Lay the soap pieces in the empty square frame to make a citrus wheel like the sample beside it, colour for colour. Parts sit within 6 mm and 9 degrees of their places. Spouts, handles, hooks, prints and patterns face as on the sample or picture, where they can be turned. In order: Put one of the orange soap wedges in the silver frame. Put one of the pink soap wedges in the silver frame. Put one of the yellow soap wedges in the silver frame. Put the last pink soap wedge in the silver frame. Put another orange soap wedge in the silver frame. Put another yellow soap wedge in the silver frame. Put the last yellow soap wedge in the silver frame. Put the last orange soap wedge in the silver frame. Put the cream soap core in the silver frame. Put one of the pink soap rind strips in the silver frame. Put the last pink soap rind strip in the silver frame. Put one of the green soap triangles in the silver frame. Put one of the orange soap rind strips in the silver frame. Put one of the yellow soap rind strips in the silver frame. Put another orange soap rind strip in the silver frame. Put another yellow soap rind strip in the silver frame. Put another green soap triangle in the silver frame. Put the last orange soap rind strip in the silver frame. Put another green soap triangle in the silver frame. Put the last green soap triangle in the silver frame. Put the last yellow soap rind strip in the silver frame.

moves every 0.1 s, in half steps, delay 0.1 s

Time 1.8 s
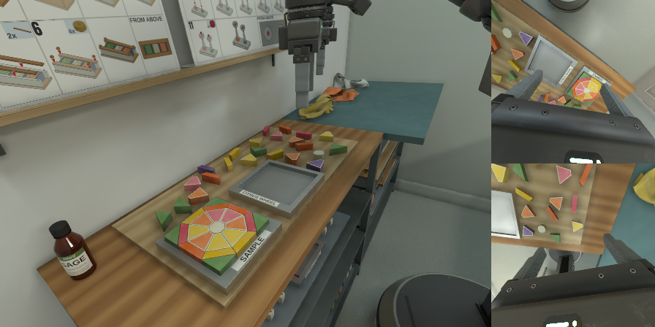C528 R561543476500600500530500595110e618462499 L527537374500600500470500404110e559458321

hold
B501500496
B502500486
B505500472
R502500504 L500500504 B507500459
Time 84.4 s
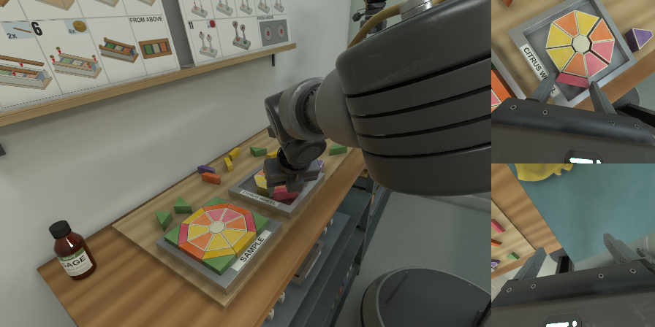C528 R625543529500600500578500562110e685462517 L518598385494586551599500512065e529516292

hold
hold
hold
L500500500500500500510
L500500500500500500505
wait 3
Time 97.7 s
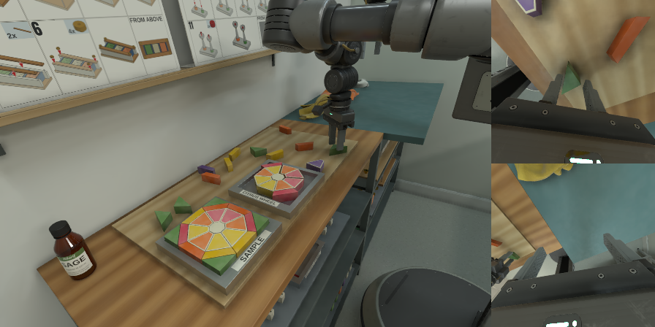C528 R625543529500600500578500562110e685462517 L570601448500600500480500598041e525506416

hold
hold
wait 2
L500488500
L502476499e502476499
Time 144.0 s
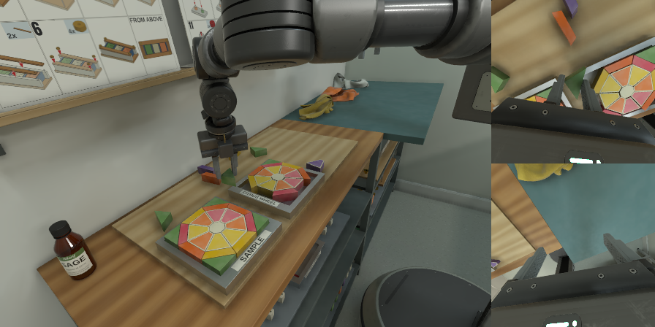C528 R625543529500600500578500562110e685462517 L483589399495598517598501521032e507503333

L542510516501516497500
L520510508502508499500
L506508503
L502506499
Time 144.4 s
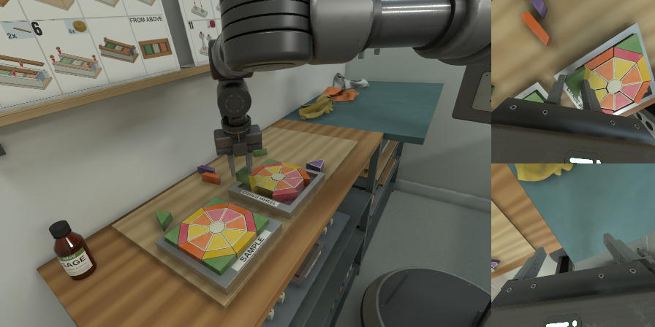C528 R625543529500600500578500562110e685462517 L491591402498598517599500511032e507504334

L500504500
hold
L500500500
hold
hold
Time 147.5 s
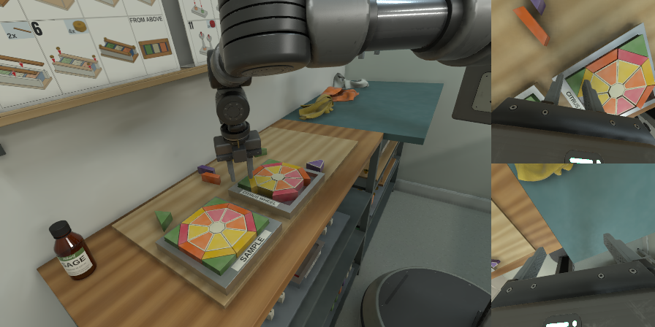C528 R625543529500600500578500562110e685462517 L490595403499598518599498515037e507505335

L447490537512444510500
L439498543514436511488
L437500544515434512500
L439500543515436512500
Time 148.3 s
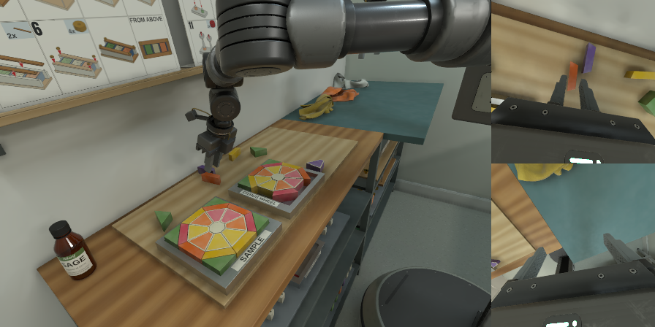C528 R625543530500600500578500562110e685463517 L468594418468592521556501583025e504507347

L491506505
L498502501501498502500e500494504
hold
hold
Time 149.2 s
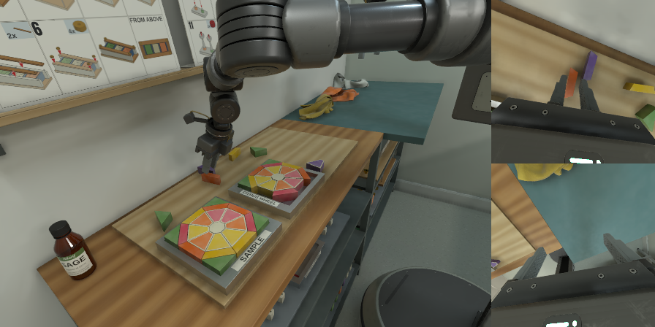C528 R625543529500600500578500562110e685462517 L466595419465591520550500586025e504507351

L500516500
L500508500
hold
hold
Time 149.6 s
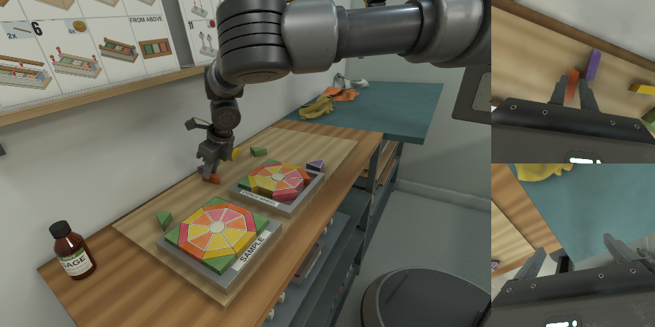C528 R625543529500600500578500562110e685462517 L466600419465591520550500586025e504509352

L500500500500500500489
hold
hold
hold
hold
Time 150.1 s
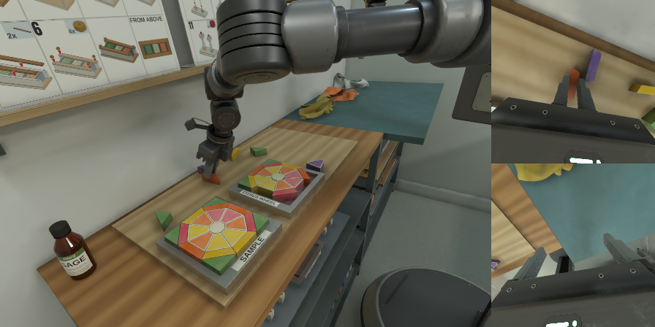C528 R625543529500600500578500562110e685462517 L466600419465591520550500586017e504510352

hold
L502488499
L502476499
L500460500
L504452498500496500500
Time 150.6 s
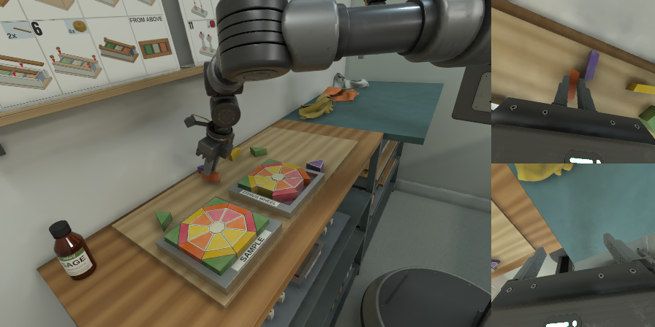C528 R625543529500600500578500562110e685462517 L466597419465591520551500586016e504508351

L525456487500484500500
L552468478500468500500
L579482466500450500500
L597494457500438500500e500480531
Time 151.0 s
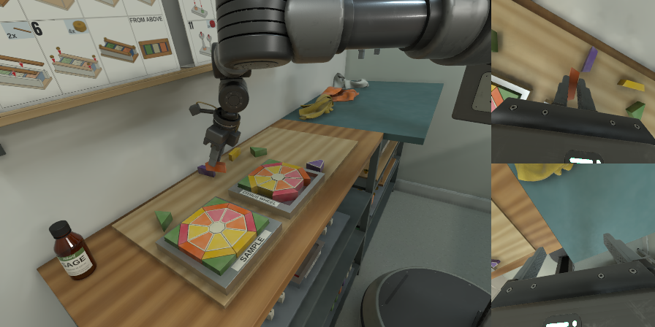C528 R625543529500600500578500562110e685462517 L471589417463591517540500592017e504505349

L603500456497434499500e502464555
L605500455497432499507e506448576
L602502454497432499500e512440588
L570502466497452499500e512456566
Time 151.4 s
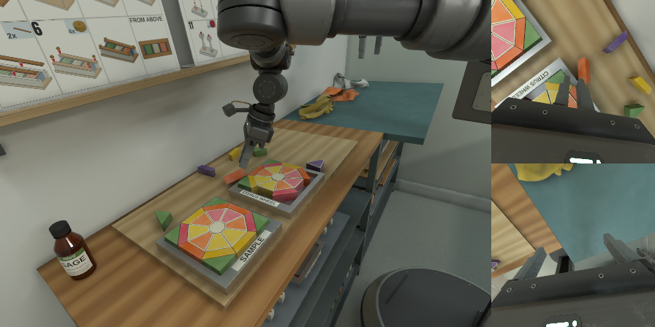C528 R625543529500600500578500562110e685462517 L495588407460591496489499599014e505498358

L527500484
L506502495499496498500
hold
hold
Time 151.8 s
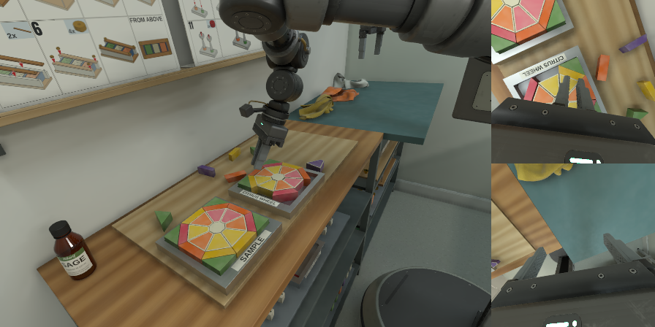C528 R625543529500600500578500562110e685462517 L501589404461591490475500597014e506493366

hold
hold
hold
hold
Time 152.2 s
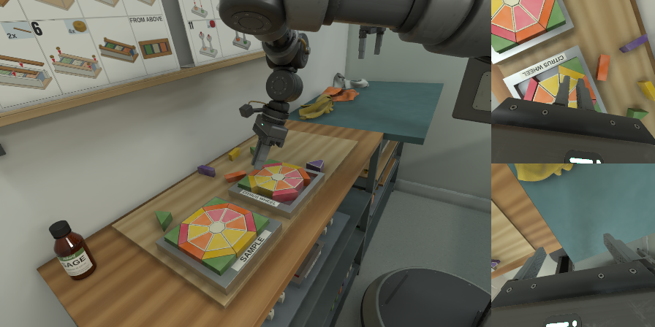C528 R625543530500600500578500562110e685462517 L501589404461591490475500597014e506493366

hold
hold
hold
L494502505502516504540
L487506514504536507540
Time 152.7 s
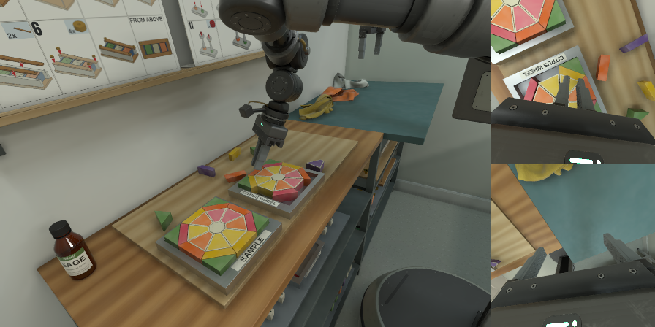C528 R625543529500600500578500562110e685462517 L501589404461591490475500597014e506493366

L481512519506554511540
L478514523505562513540
L477512525506568512535
L475508526506570512500e500550387
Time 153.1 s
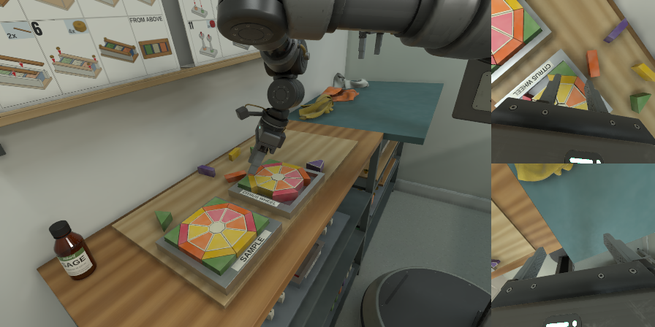C528 R625543529500600500578500562110e685462517 L497591408454589507509497600053e505497358

L474502525507570514500
L474500525507570514500
L474506527507570514500
L473514525507570514500
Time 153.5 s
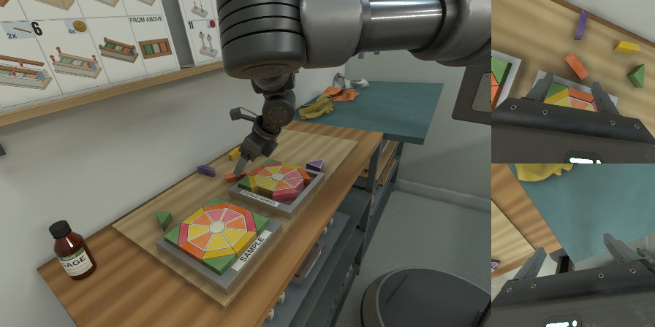C528 R625543529500600500578500562110e685463517 L492592413457584533557497582073e506506336

L474518525509566513500
L476520524508560512500
L482516518506546508500
L489512513504532507500
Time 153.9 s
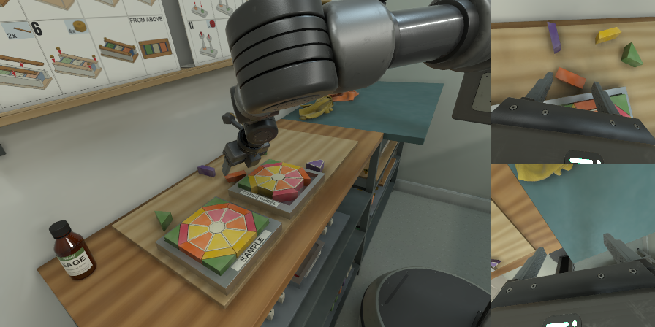C528 R625543529500600500578500562110e685462517 L487596418470578554588501548073e510513324

L497508506502516504500
L501506502
hold
hold
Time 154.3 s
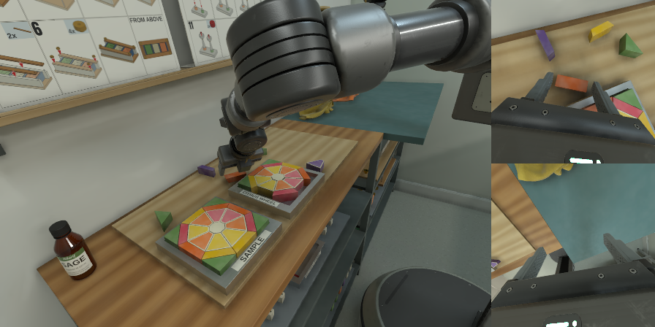C528 R625543529500600500578500562110e685462517 L485598420476577559594503534073e510514324

hold
L499514503502502499500
L497528504
L499528503500502500500
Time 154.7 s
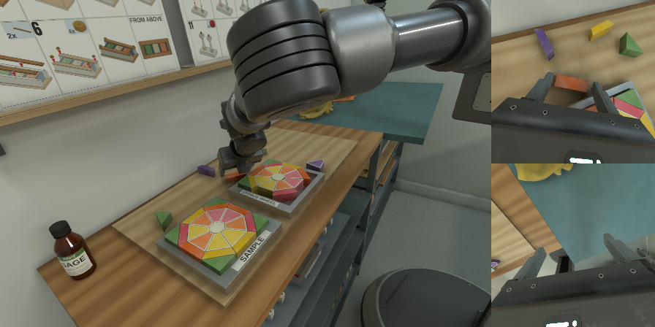C528 R625543529500600500578500562110e685462517 L485600420477576560594502534073e510514324

L498516501
L500506500
L501504497
hold
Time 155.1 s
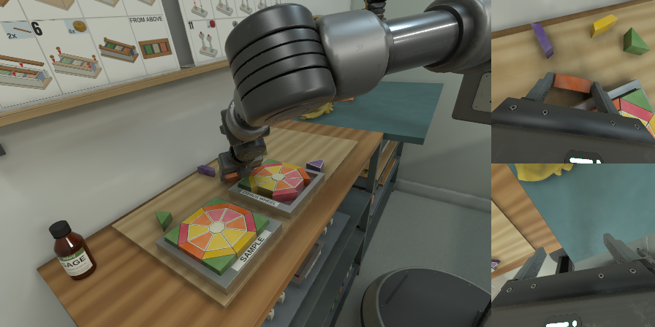C528 R625543529500600500578500562110e685462517 L485603420477576561594502533073e509516326

hold
L502504499500500500489
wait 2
L500502500498500501500
hold
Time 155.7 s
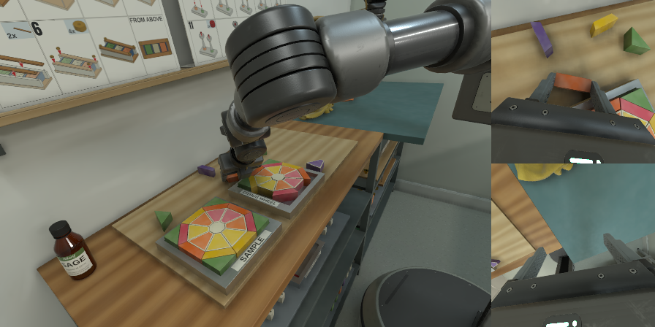C528 R625543529500600500578500562110e685463517 L485603420477576561594502533065e509516326

hold
L499490498
L499478498
L498460501
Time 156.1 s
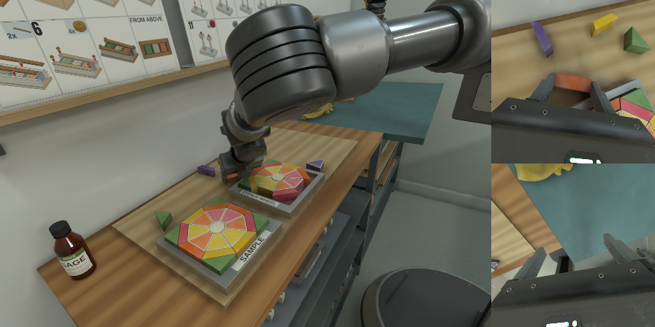C528 R625543529500600500578500562110e685463517 L485603420477576560594502533065e509516325

L504450503499498498500
L511454508500488487500
L518468513500476473500
L526484520498464461500
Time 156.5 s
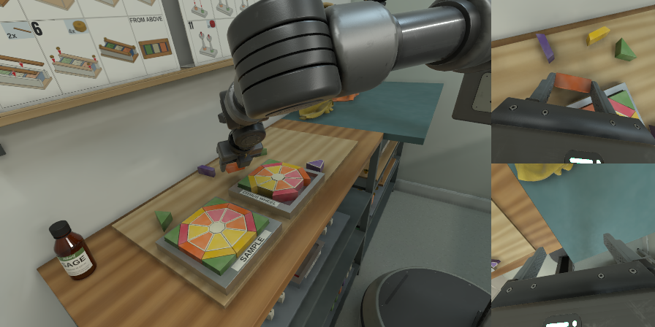C528 R625543529500600500578500562110e685462517 L486594420478577559593499537065e510513323

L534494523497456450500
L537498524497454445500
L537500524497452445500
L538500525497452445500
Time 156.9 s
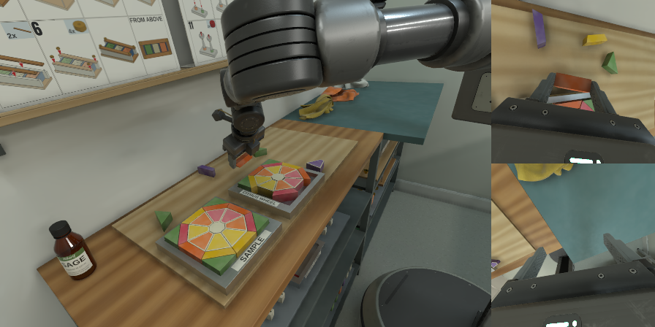C528 R625543530500600500578500562110e685462517 L492592425488584553573471562065e508511330

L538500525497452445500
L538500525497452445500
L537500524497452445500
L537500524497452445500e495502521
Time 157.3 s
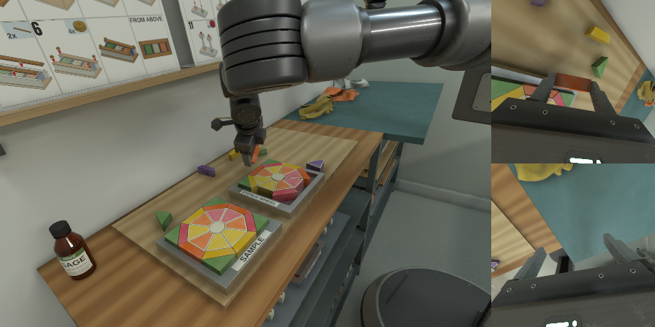C528 R625543529500600500578500562110e685462517 L500592430504586550532451581065e506511338

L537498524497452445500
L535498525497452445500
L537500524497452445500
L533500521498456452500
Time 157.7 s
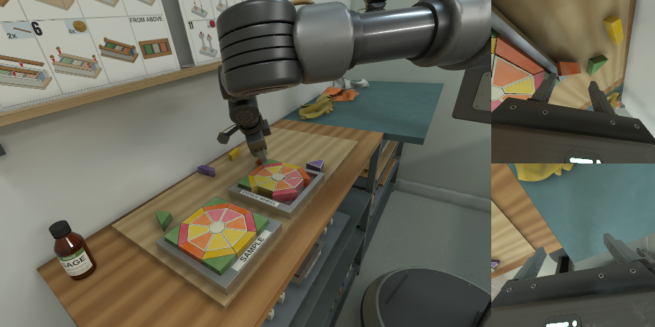C528 R625543529500600500578500562110e685462517 L508592435520583552481451585062e505512341

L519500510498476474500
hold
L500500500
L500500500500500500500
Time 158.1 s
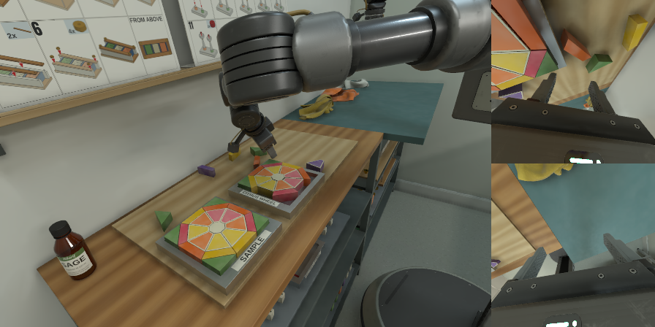C528 R625543529500600500578500562110e685462517 L512592438527578556455459579062e505515341

hold
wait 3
L497500499500516509463
L495502498500534518500
L493502499502552526500
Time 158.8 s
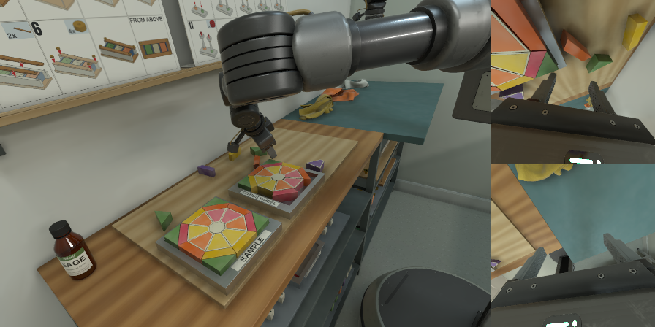C528 R625543529500600500578500562110e685462517 L512592438528579555459458581062e505515342

L489502501502562530500
L488504499501566533500
L488504499501566533500
L489504497502568535500e498466548
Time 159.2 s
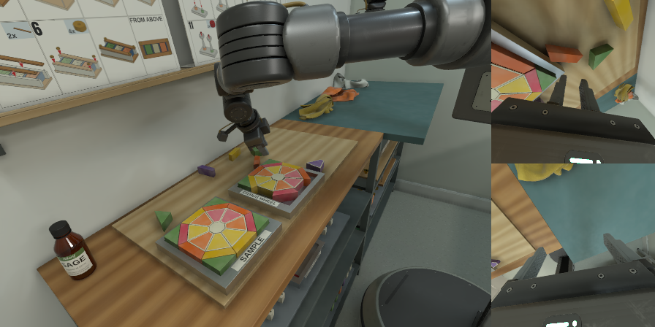C528 R625543529500600500578500562110e685462517 L510592438531583545498453588026e504511351

L490504498502568535500
L490502498502568535500
L490504498501566533500
L487504497502566535500
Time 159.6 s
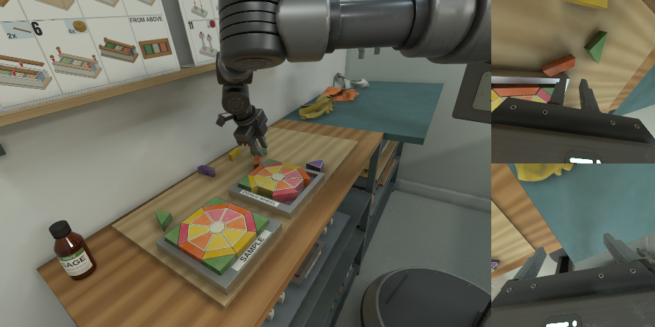C528 R625543529500600500578500562110e685462517 L508594438528591530557459572025e504505361

L487504497502566535500
L489504497501568533500
L488504499501566533500e504488521
L490504498502564530500
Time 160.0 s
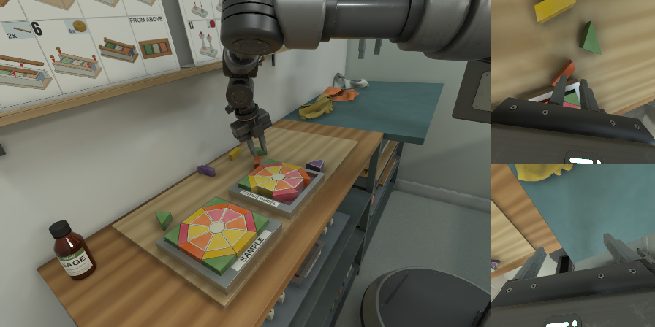C528 R625543529500600500578500562110e685462517 L505594437518596521588475540025e505500368

L490502498503558528500
L493500499502544521500
L497502499501528515500e498508496
L497504499500514509500
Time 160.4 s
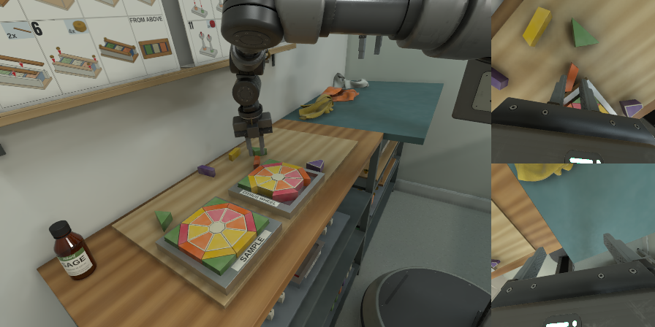C528 R625543530500600500578500562110e685462517 L503595437505598517600495497025e506498370

L499504498
L501502502
hold
L500500500
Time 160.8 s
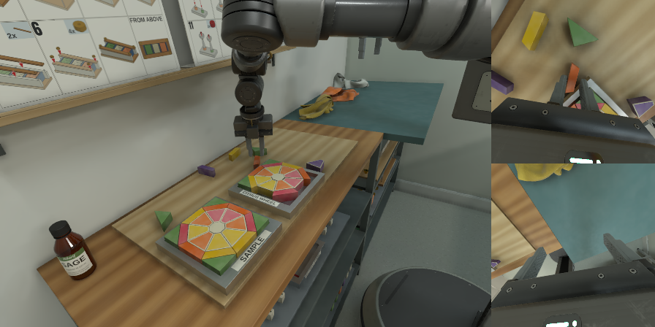C528 R625543529500600500578500562110e685462517 L503596437502599517599500488025e505500370

hold
L500502500
L500512500
L500522500
L500522500
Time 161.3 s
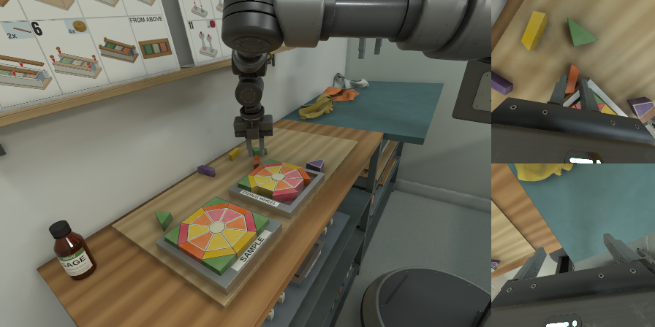C528 R625543529500600500578500562110e685462517 L503597437502599517599500488025e505500370

L498516501
L500508500
L502504499500502500500
hold
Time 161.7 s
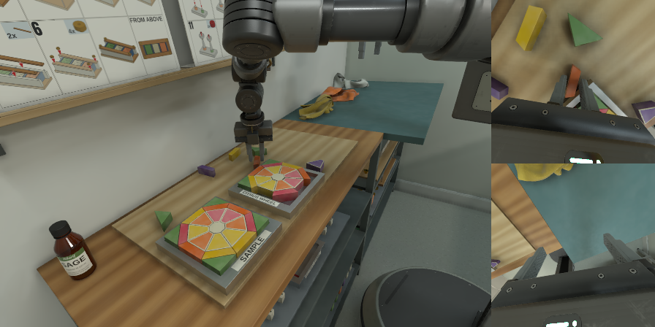C528 R625543529500600500578500562110e685462517 L502600437502599517599500488025e505503371

hold
hold
L500500500500500500489
hold
hold
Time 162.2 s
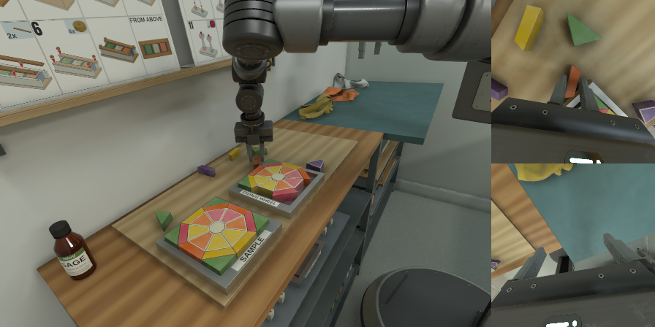C528 R625543529500600500578500562110e685462517 L502601437502599517599500487020e505503371

hold
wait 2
L500488500
L500476500
L500460500
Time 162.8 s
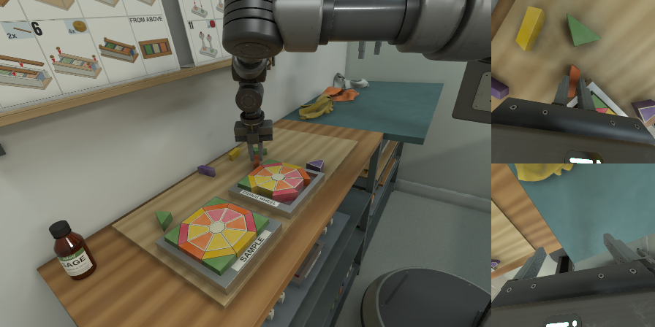C528 R625543529500600500578500562110e685462517 L502599437502599517599500487017e505502371

L501452497500496500500
L506454490500482500500
L513468477500464500500
L520482465500446500500
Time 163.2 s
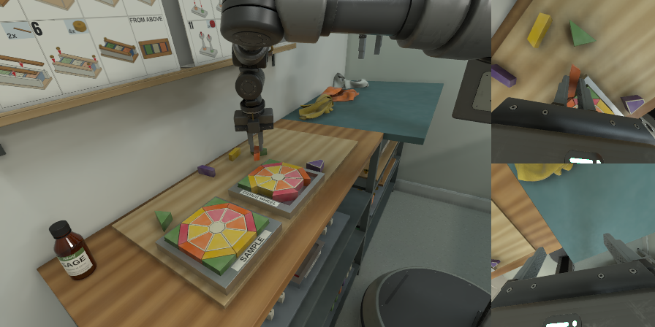C528 R625543530500600500578500562110e685462517 L503590436500599517600500496017e506498368

L524494459500434500500
L526500455500428500500e498498470
L527500457500428500500e500496482
L527500457499428498500e500498487
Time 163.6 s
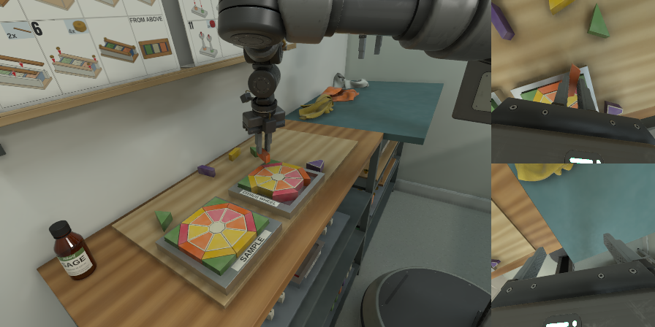C528 R625543529500600500578500562110e685462517 L508589427492598516590500543017e505497361

L525500458499428498500e499498489
L526500455500426500500e500498496
L526500455500428500500e501496502
L527500457500426500500
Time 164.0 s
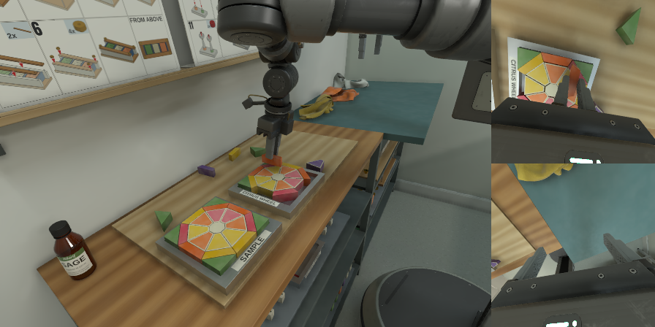C528 R625543529500600500578500562110e685462517 L514589418485598510557500582017e505497359

L527500457500428500500
L527500457499428498500
L527500457499426498500e503480510
L524500456500426500500e507474517
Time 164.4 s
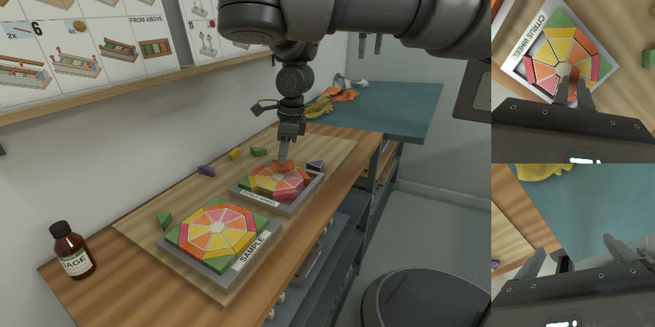C528 R625543530500600500578500562110e685462517 L519589410483598503515500599017e505497359

L526500455500428500500e506478511
L527500457499428498500
L527500457499428498500
L525500458500430500500
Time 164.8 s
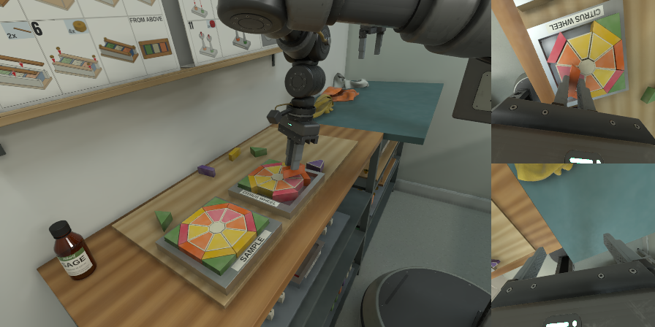C528 R625543529500600500578500562110e685462517 L525589399484599493456500590017e506492361

L521500462498438501500
L517504471497452499500
L513508482499468498500
L506510490500484500500
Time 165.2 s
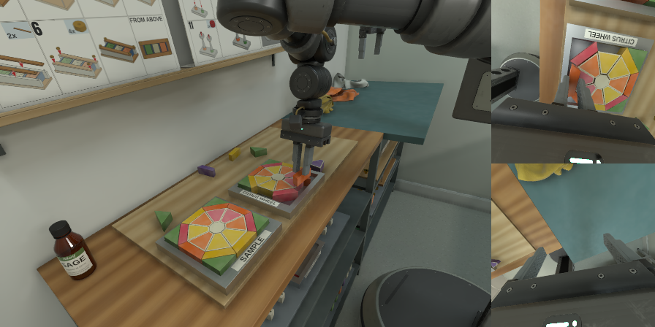C528 R625543529500600500578500562110e685462517 L529590392489598487425500566017e506493360

L503510496
L500506500
L501504502
hold
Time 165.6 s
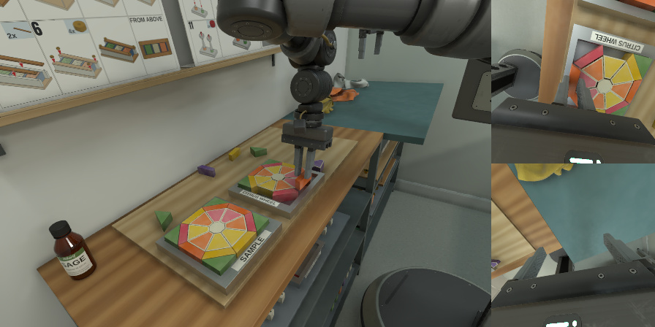C528 R625543529500600500578500562110e685462517 L530591391489598486422500562017e505495359

L500500500
hold
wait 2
L500504500504500498500
L500508500
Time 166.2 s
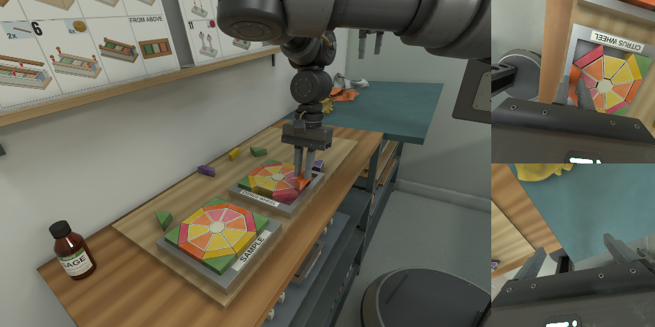C528 R625543529500600500578500562110e685462517 L530592392489598486422500562017e505495360

L500510500504500498500
L500510500
L500508500
L499506503
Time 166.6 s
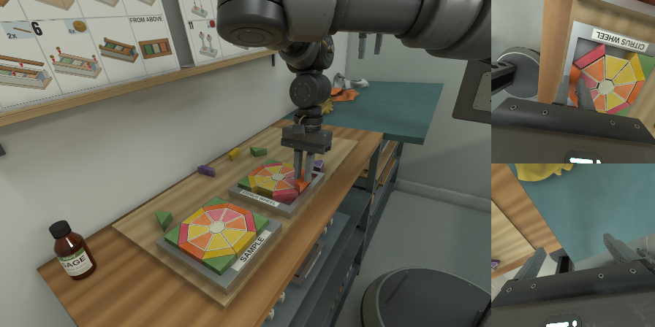C528 R625543529500600500578500562110e685462517 L530594392490599489422499562017e505497357

L497504504
L497506504e501496506
L498508501
L498508501
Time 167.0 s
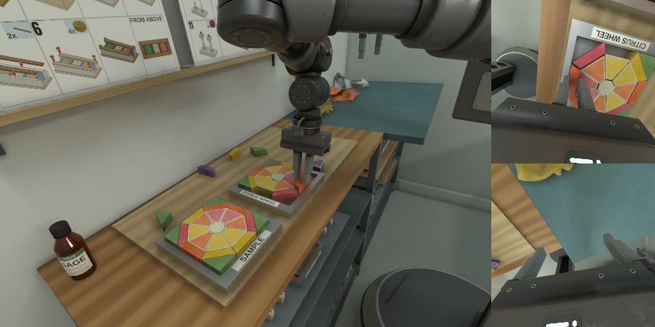C528 R625543529500600500578500562110e685462517 L529595392490599489422499562017e505497358

L500508500
L500508500
L500506500
L500504500
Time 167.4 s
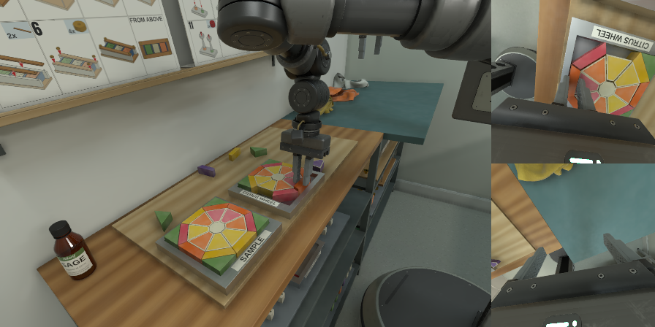C528 R625543529500600500578500562110e685462517 L529597392490599488422500562017e505498359

hold
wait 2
L500500500500500500505
hold
hold
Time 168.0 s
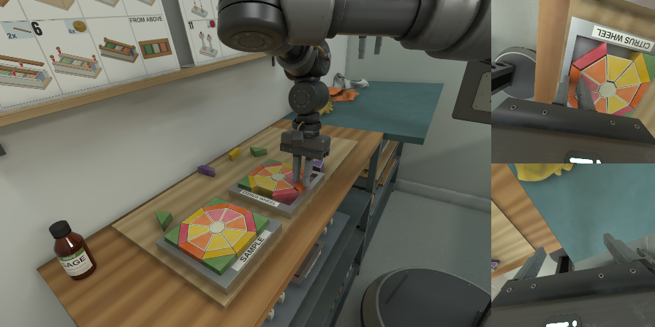C528 R625543529500600500578500562110e685462517 L529597392490599489422499562017e505498359

hold
L502496499
L502488499
L487482497502494499500
